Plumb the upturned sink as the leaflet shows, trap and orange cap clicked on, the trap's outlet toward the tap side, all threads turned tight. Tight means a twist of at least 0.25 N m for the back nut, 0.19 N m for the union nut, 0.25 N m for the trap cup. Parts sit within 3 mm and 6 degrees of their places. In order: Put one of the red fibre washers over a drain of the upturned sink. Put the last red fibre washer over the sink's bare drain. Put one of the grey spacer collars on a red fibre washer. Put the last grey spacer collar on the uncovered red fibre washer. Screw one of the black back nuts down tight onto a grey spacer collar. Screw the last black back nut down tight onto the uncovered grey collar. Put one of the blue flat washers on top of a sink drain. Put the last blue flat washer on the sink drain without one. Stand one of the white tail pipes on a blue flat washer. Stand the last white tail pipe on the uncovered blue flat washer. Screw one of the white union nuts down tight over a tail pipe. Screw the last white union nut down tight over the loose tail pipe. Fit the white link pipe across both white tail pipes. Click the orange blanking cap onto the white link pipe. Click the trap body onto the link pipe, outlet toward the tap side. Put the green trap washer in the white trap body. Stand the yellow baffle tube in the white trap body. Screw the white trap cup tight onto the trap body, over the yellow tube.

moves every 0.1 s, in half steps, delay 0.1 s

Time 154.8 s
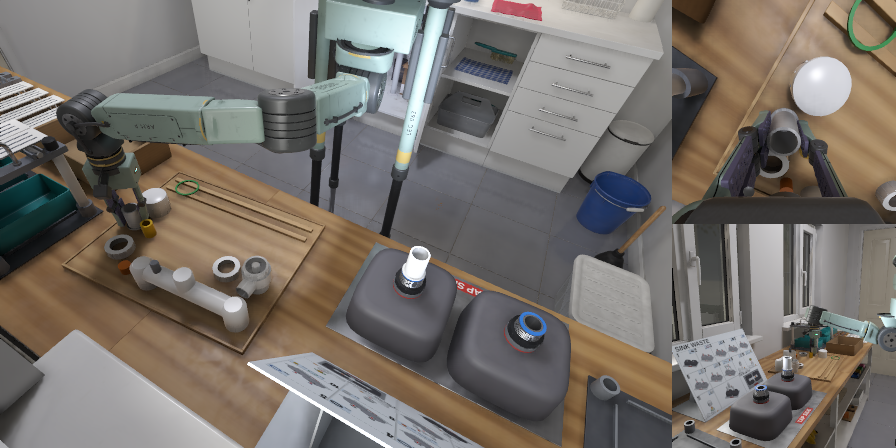C547 R397654399500600500599500514033e486583388

R500500500500500500504
hold
hold
hold
hold
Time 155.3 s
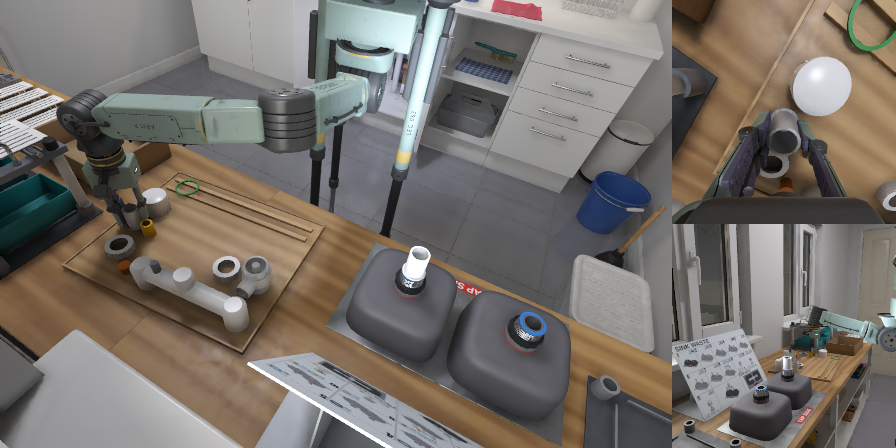C547 R397654399500600500599500514033e486583388

hold
hold
R500488500
R501472498
R503456497
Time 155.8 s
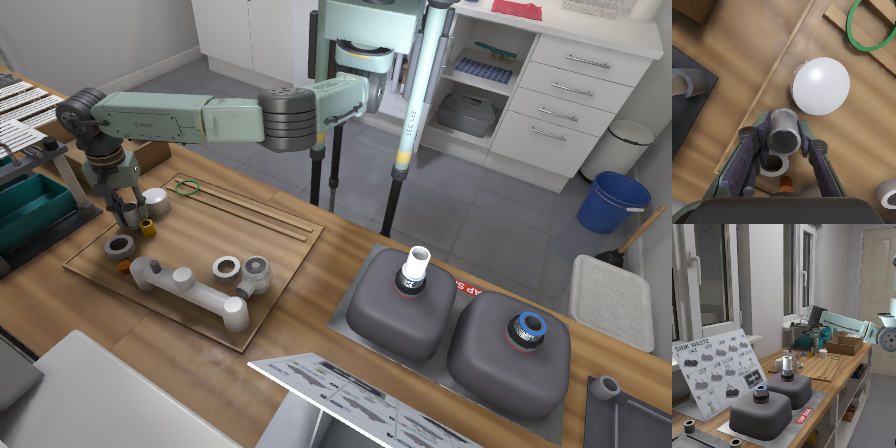C547 R397652399500600500599500514033e486583388

R506444492
R516436485
R530432473
R557436457
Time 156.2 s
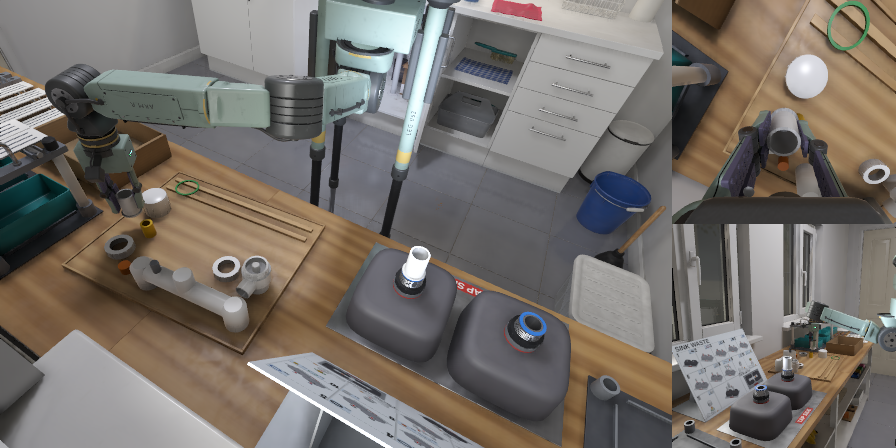C547 R399640396500600500599500514033e489577389

R585442441
R601456436e597502472
R608464437e603518472
R610474438e604508483
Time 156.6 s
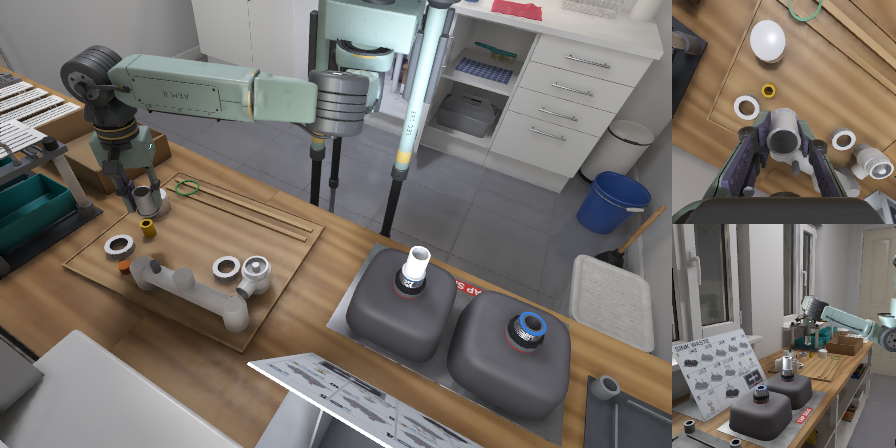C547 R417629384499600500599501514033e505572385

R613476438e605494494
R616478441e602496500
R617480442
R615484445
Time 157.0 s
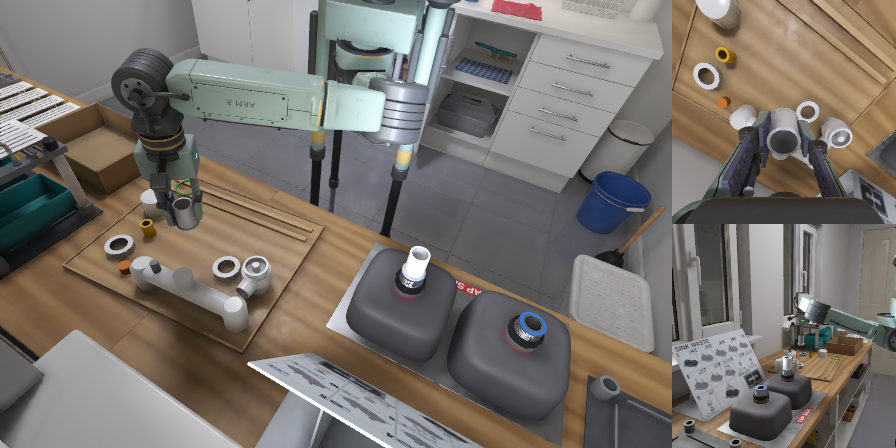C547 R445623370499600500599501514033e534573384

R615482448
R618482448
R615482451
R617484452
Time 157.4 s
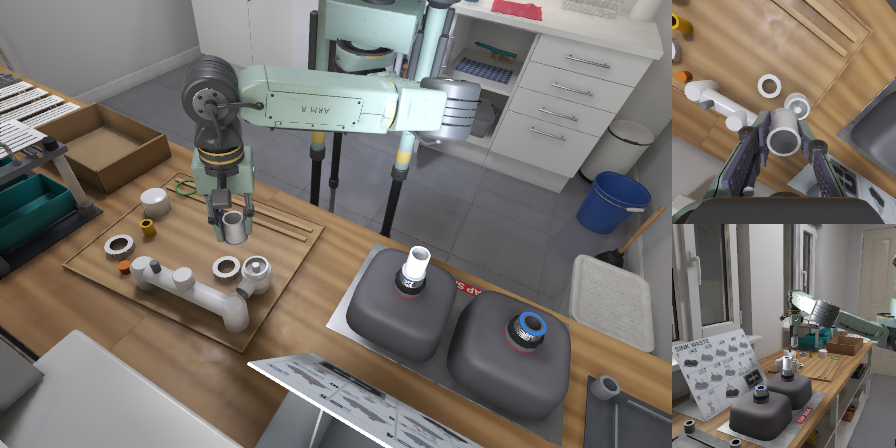C547 R467620360499600500599501514033e550573387

R621484450e580496539
R621484450
R621484453
R618486456
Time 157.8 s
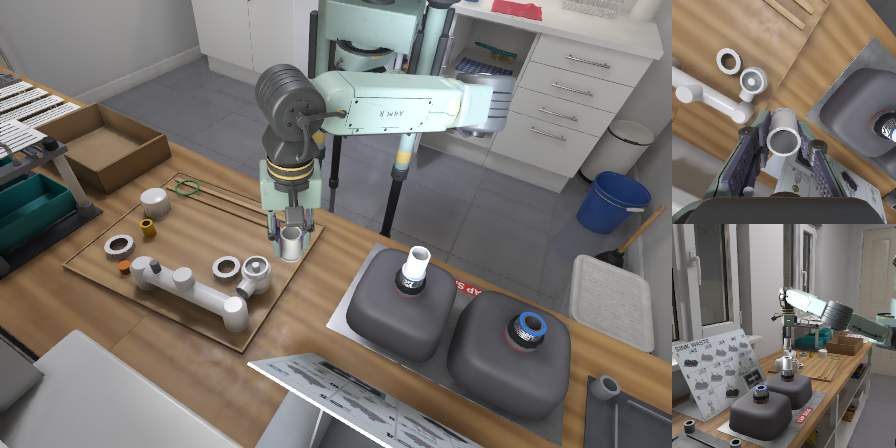C547 R496616349499600500599501514033e570573397

R620486458
R619486459
R624488459
R623492460
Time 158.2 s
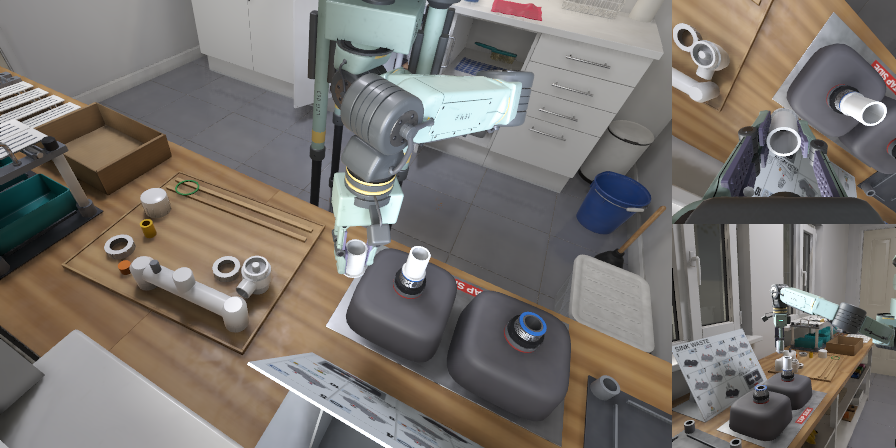C547 R522613340499600500599501514033e581575405

R625492461
R623494463
R623496466
R628500467
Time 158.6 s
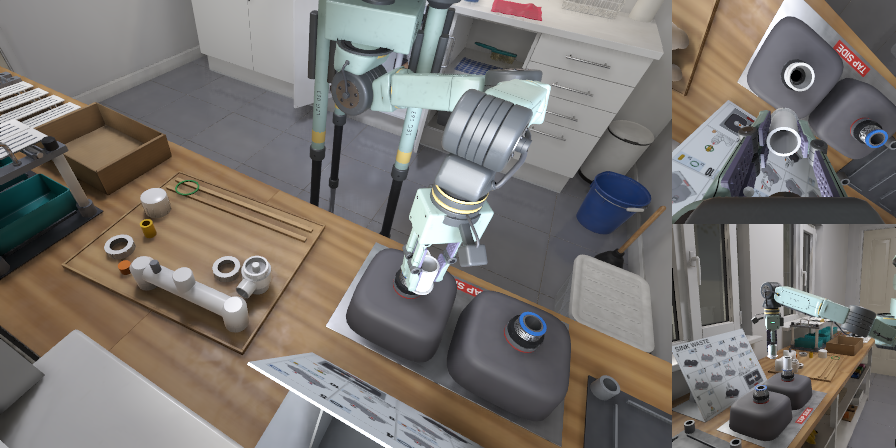C547 R545612333499600500599501514033e586576409

R627504471
R626508475
R624514477
R612520482
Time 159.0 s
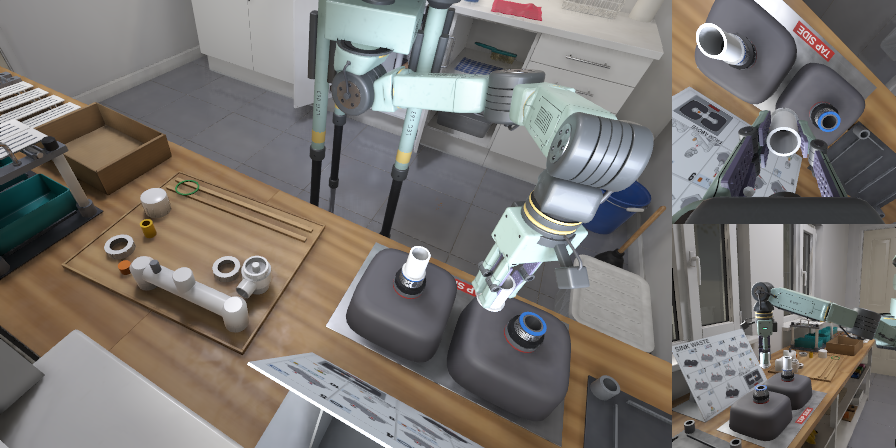C547 R572613327499600500599501514033e589577412

R594522488
R565518495
R538512495
R517506499
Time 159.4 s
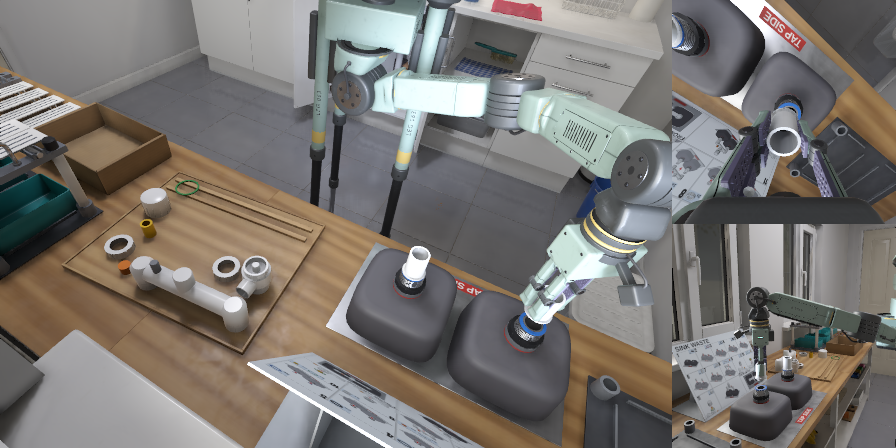C547 R590617325499600500599501514033e590580412

hold
hold
R498500499
hold
hold
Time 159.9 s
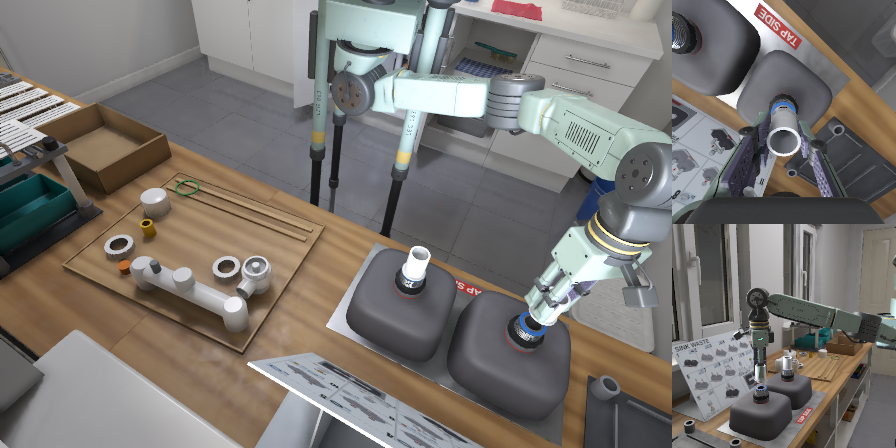C547 R591617325500600500599500514033e591580412

hold
R500510500
R500522500
R500526500
R500522500
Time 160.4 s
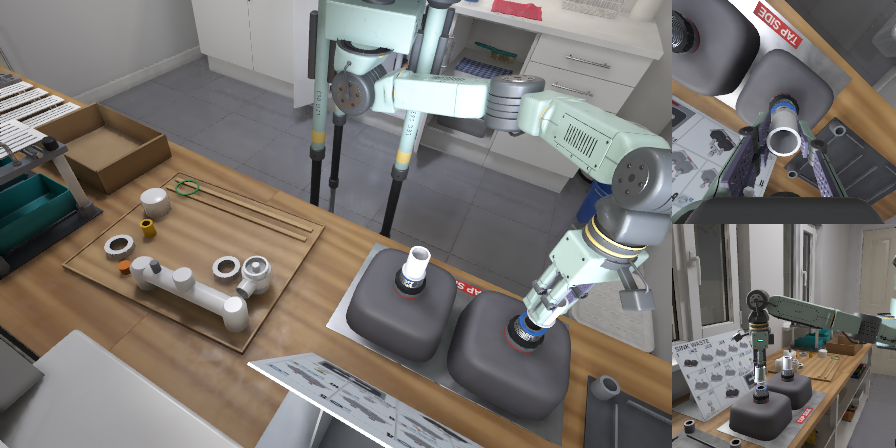C547 R591619325500600500599500514033e591581413

R500518500
R500516500
R498514499
R500512500
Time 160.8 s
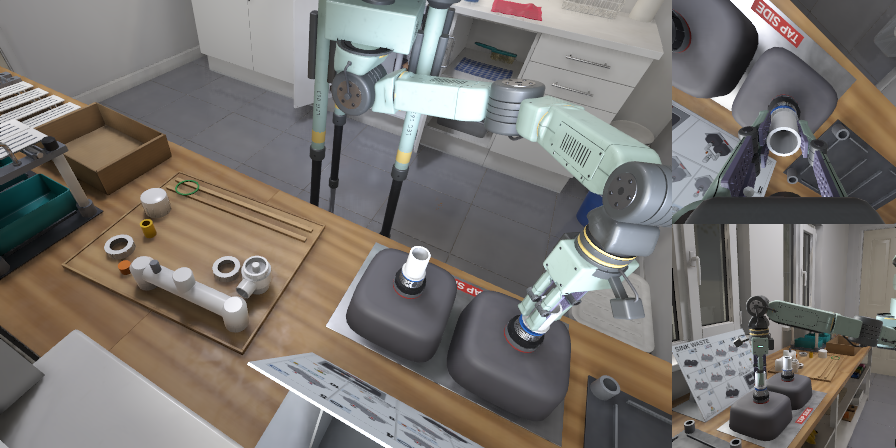C547 R591624325500600500599500514033e592583413

R500508500
hold
hold
R500504500500500500512
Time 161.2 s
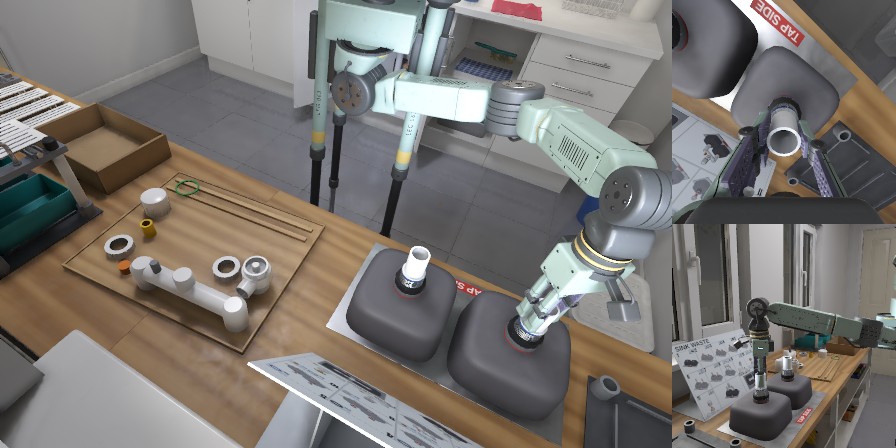C547 R591625325500600500599500514033e593584413

hold
hold
hold
hold
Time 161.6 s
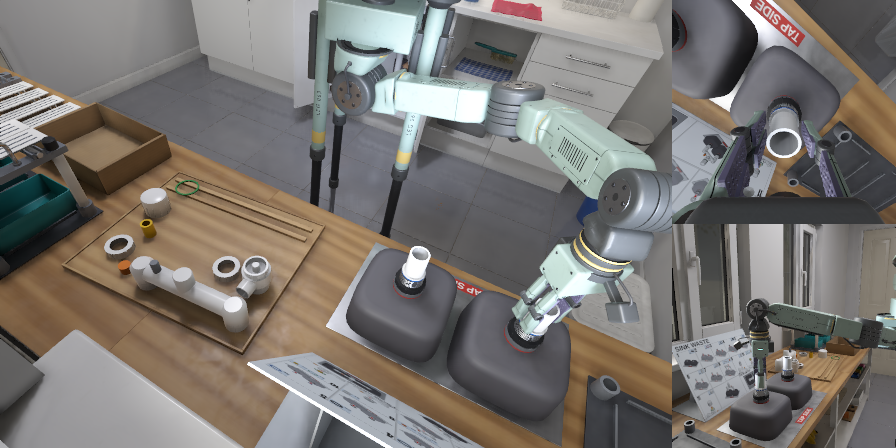C547 R591626325500600500599500514045e593584413

hold
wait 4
R500486500
R500470500
R500450500
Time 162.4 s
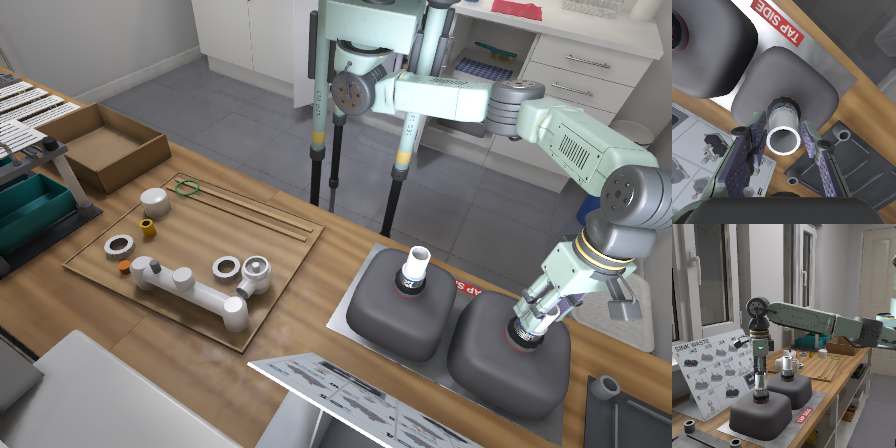C547 R591622325500600500599500514045e592583413

R494436500500498500500
R475426508500490500500
R450424515500484500523
R418442525500482500500
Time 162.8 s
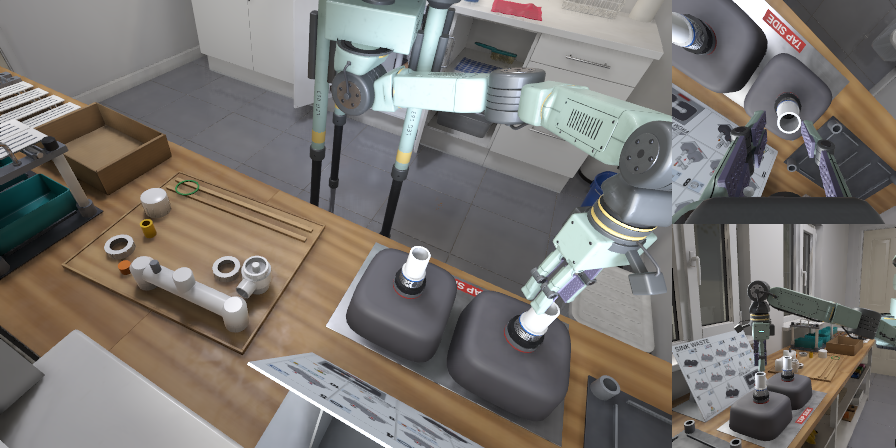C547 R588610326500600500598500519045e590577412

R391462533500478500500e502484513
R377484540501476498500
R377498540502478501500
R377506540502478501500
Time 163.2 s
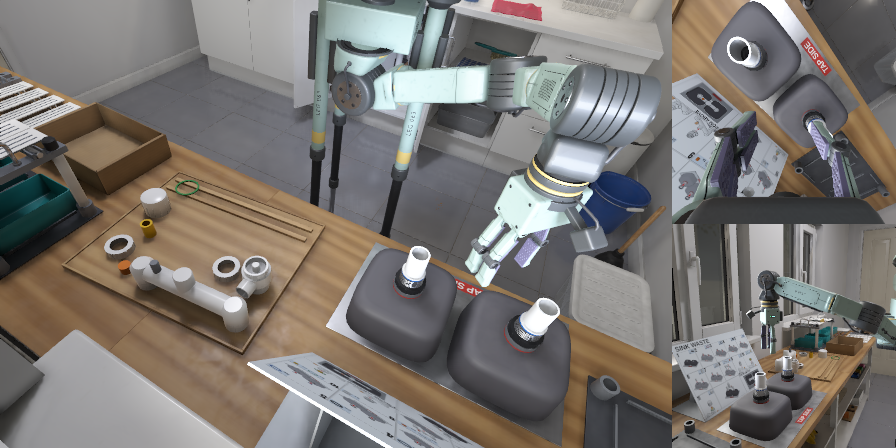C547 R561603334501600499593500536068e589572415

R377512543502478501500
R376516544502478501500
R374520543500478503500
R379524541500476503500
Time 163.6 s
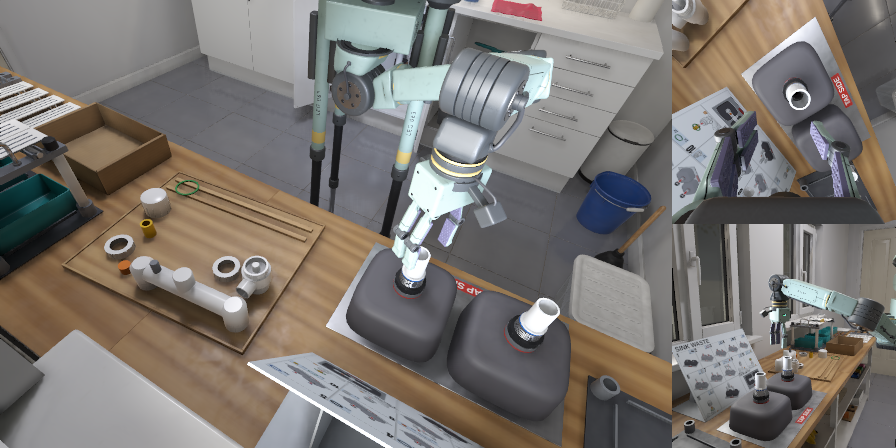C547 R535606344501600499586500551068e587569414

R380526542500476503500
R377530543502478501500
R379532541502478501500
R379536541500478503500e453496460
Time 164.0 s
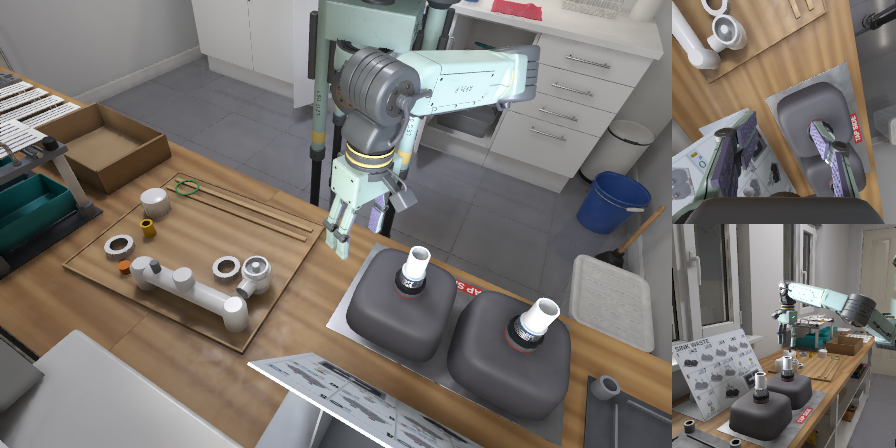C547 R513611351501600500578499563068e582567410

R381538541500478503500e453522447
R381542541500478503500e444528442
R385548536500478503500e436512451
R390554537500478500500e433532446
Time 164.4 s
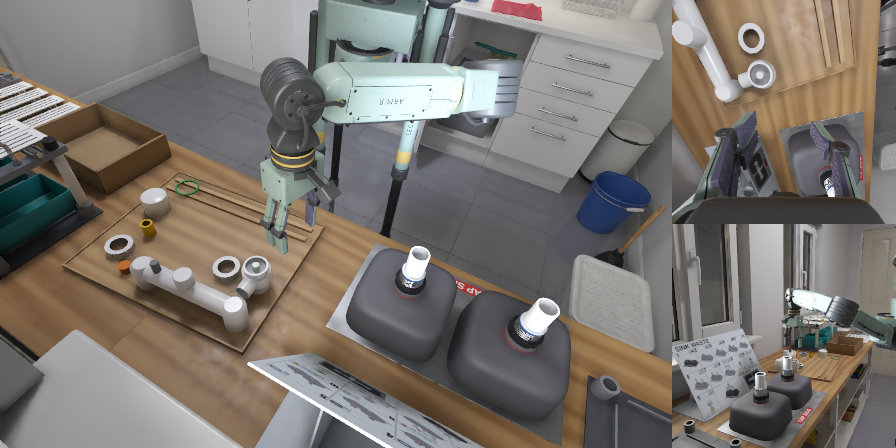C547 R487619360500600500566500575068e570569399

R390562537500476500500e426542442
R396574530502476501500e425536452
R404582523500478503500e426524464
R425582515499480502500e441530471
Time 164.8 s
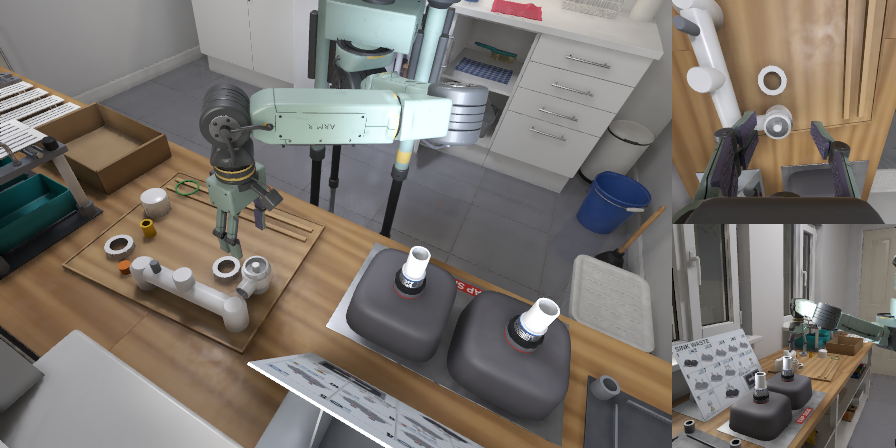C547 R462636368501600500551499586068e550576386

R444578507499482502500
R467558501499488502500
R483538499499492502500
R494518498
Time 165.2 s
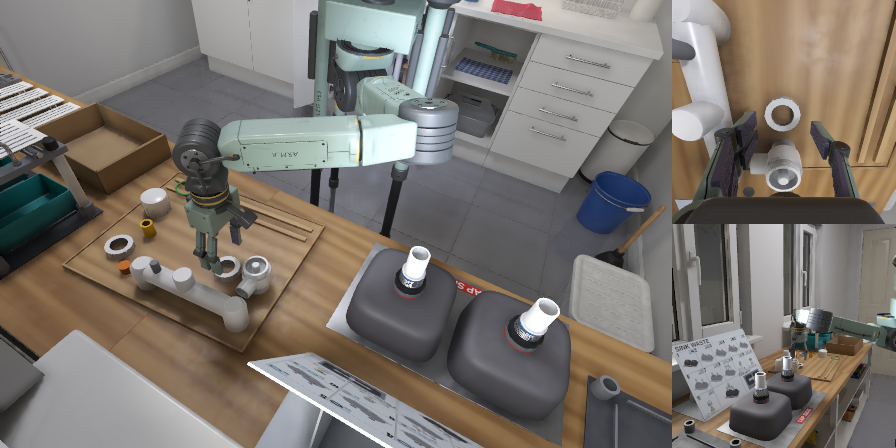C547 R454648369501600500543500590068e543581383

hold
hold
hold
hold
R500510500
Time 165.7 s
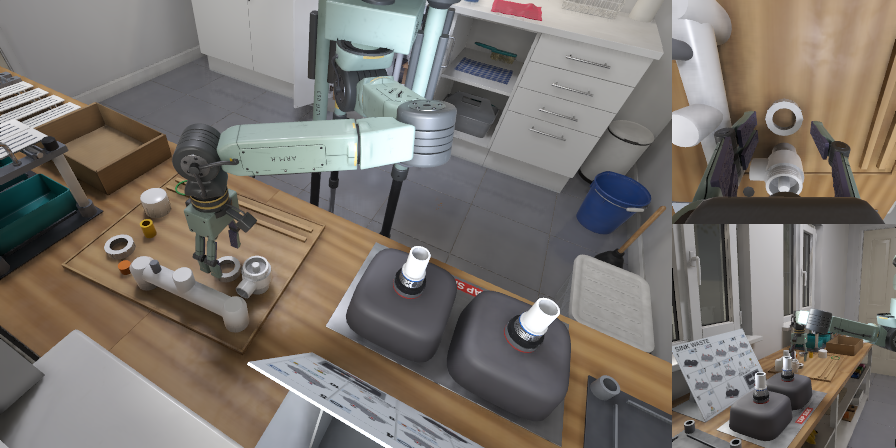C547 R454650369500600500542500591068e543582382

R500522500
R500534500
R500538500
R500532500
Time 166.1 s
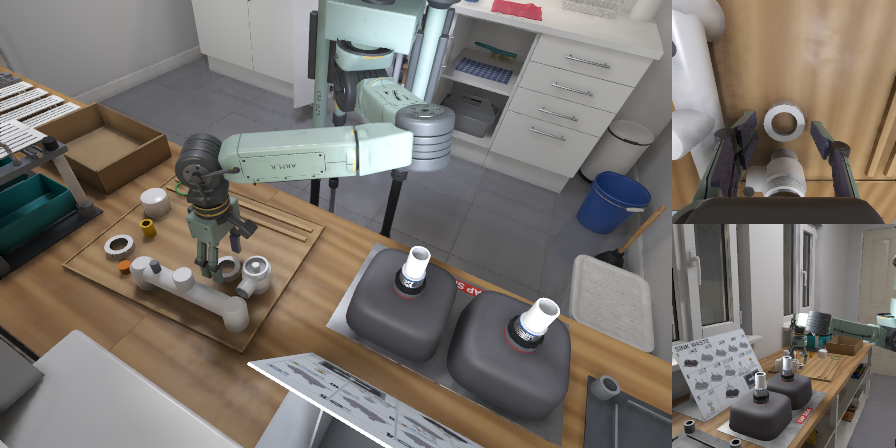C547 R454655368500600500542500591068e542584382

R502522501
R500512500
R500504500
hold
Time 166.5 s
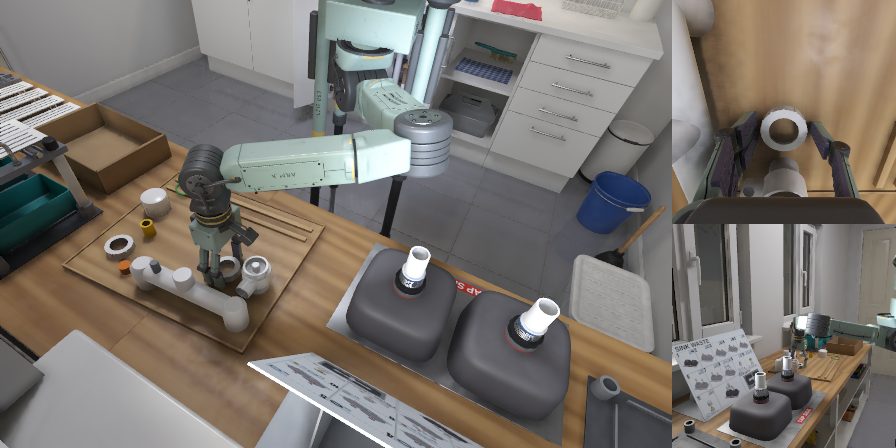C547 R454659369500600500542500591068e542586381

R500498500502500501476
hold
R500500500500500500500
hold
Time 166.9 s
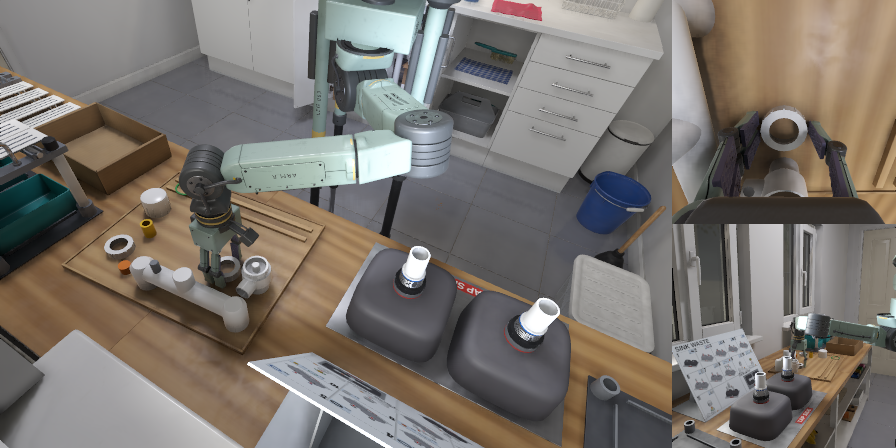C547 R454659369500600500542500591059e543586381

hold
hold
hold
hold
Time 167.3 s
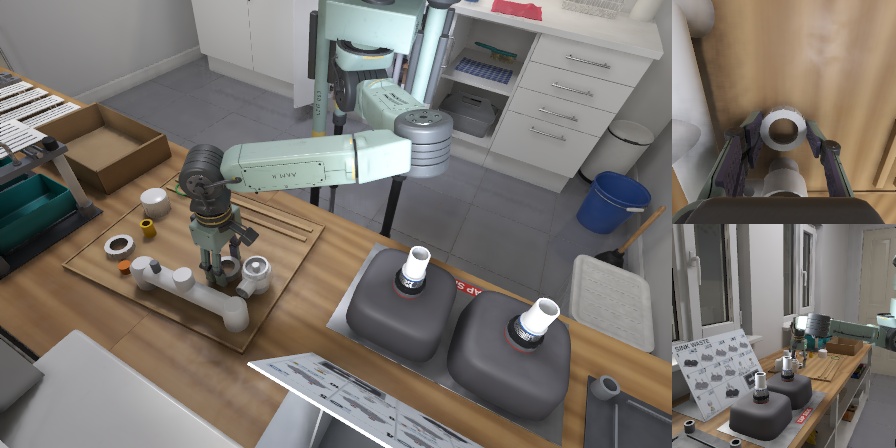C547 R454659369500600500542500591054e542586381

hold
hold
R500488500500498500500
R500470500500496500500
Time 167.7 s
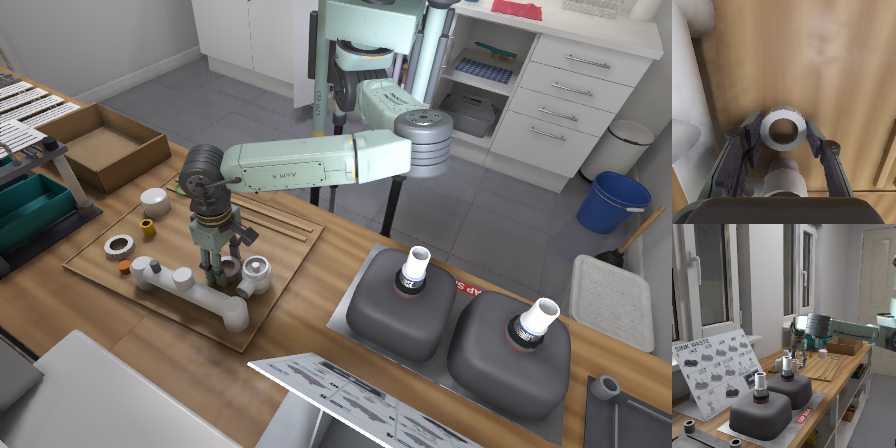C547 R454658369500600500541500591053e543586381

R499442507500488500500
R504418514500480500500
R520400520500474500500
R543394518500472500500e541446529
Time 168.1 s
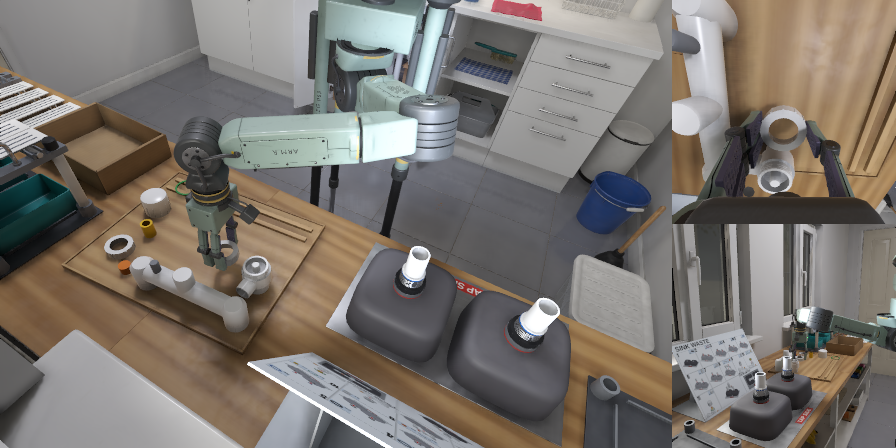C547 R454645371500600499532501595053e543580383

R567398507501470498500e561452536
R590410495501470498500
R604424483503468500500
R609438477503468500500
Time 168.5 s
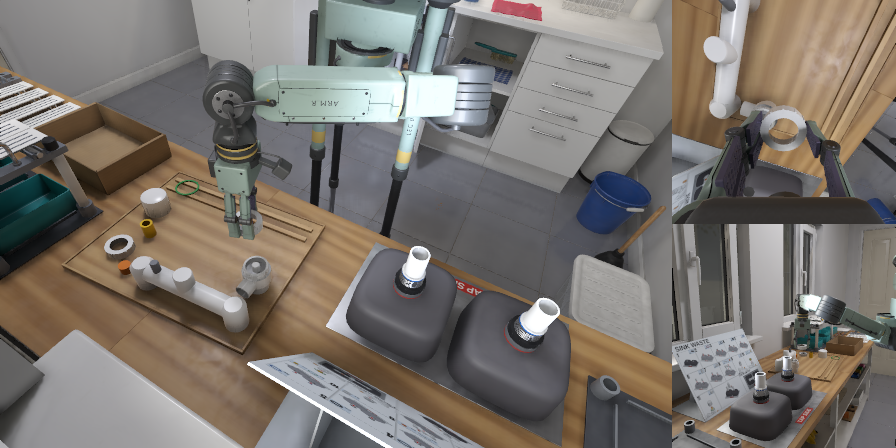C547 R473622371499600499507501600053e560567394

R615444469501468498500
R618452466501470498500e571490555
R622458462501470498500e568498555
R623466460501468498500e563502553
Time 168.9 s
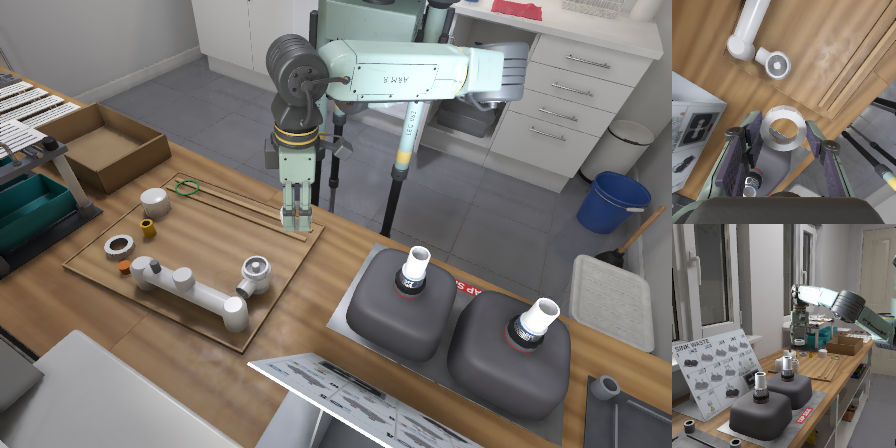C547 R494612365499600500487500599053e573564403

R623476460500468497500
R624482459498470499500
R621494459498470499500
R619504462501470498500
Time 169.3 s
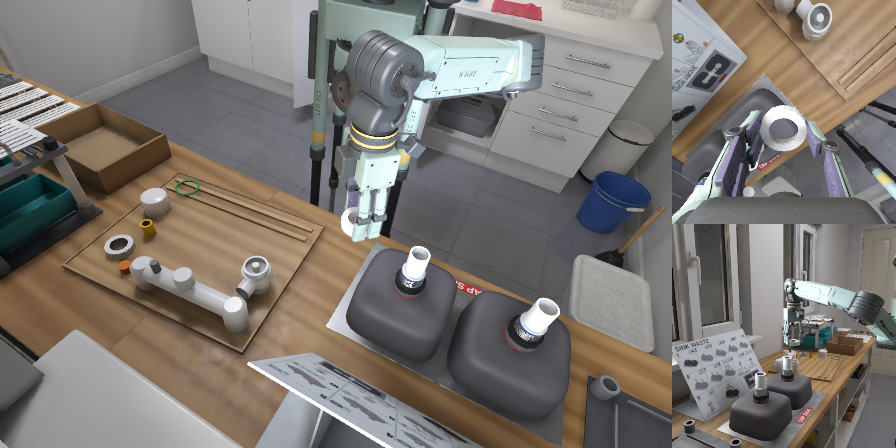C547 R520607357499600500465500594053e585565415

R611516468501472498500e535518533
R592524475498478499500
R562524482498484499500
R535518490498490499500
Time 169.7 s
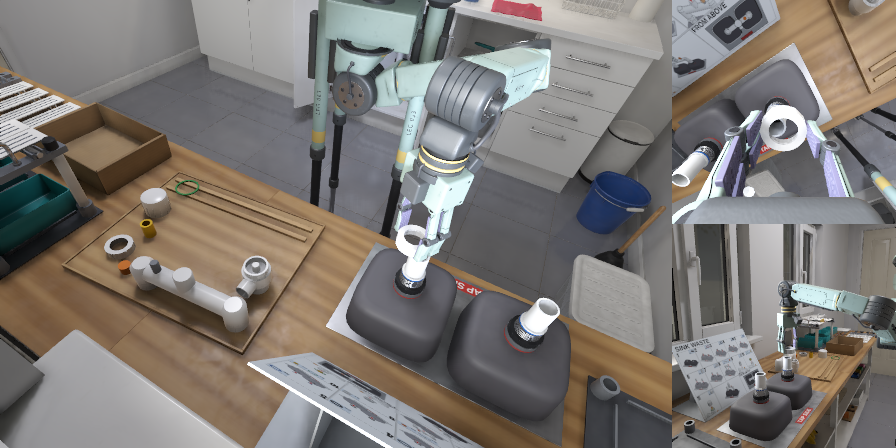C547 R543611350499600500447500585053e594569423

R515510497
hold
hold
R498500499
hold
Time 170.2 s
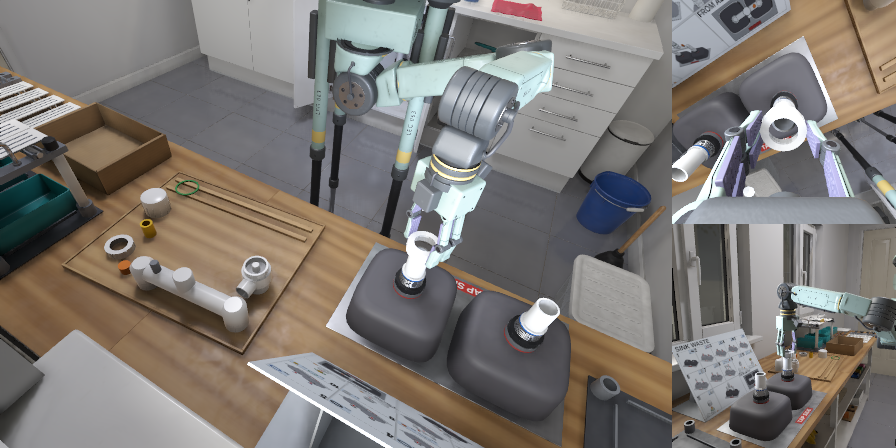C547 R545613350500600499445500584053e594569424

hold
hold
R500510500
R498520499
R498526499
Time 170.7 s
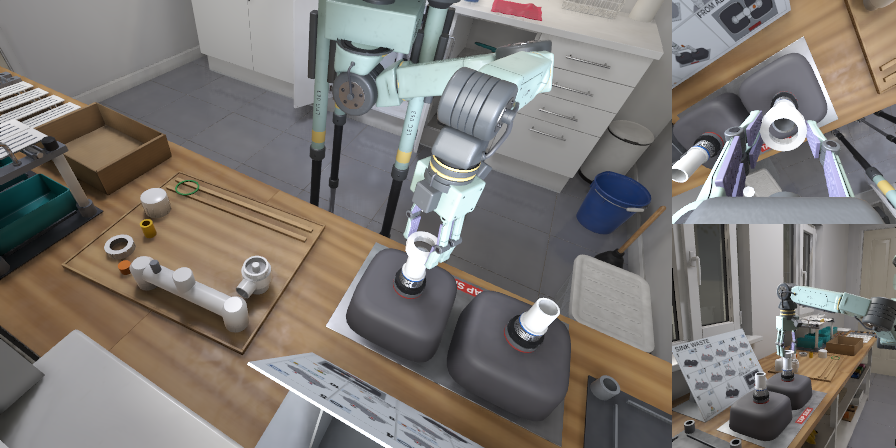C547 R545613350500600499445500584053e594569424

R499524502
R499520502
R500516500
R500516500
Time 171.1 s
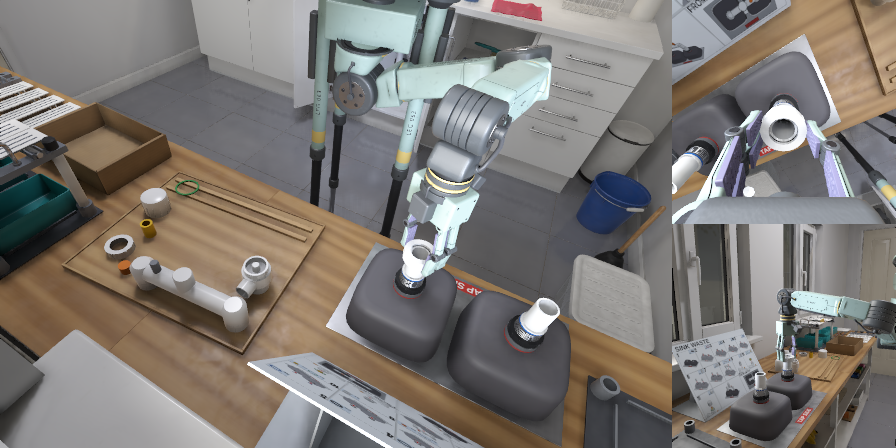C547 R545619350500600500445500584053e595572423

R500518500
R500520500
R500524500
R500524500
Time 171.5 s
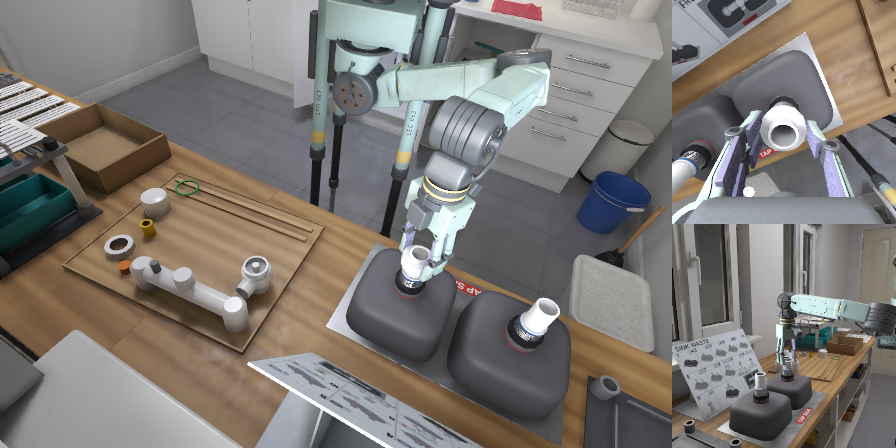C547 R545622350500600499445500584053e596573423

R500524500
R500520500
R500514500
R502508501
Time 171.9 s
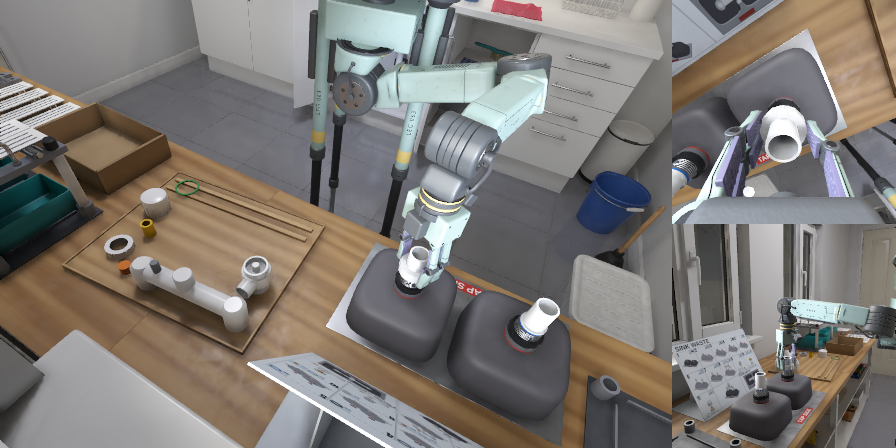C547 R545627350500600500445500584053e597575423

hold
hold
R500502500500548500500
R500502500500596500500e506532492
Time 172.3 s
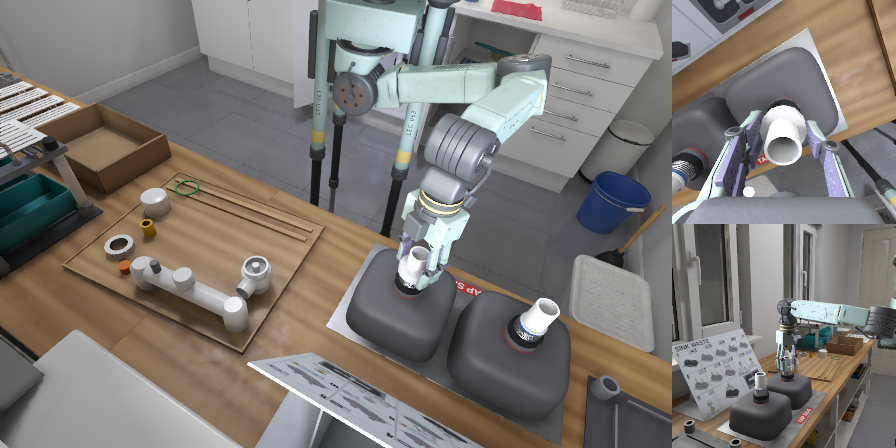C547 R545628350500600499448500586053e597575423

R500502500501618498500
R501502498501620498500
R501502498500620500500
R501502498500618500500e501506498
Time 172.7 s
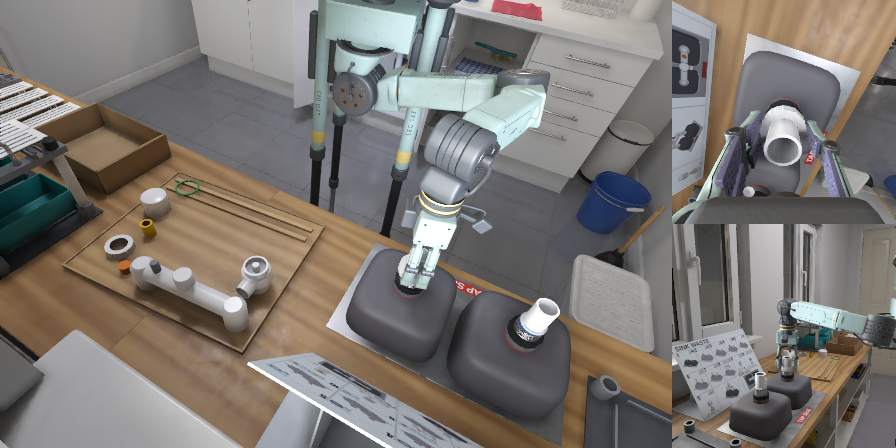C547 R545628350500600500529500596053e598581422

R501502498500622500500
R501502498500622500500
R501502498500620500500e499494502
R501502498500620500500
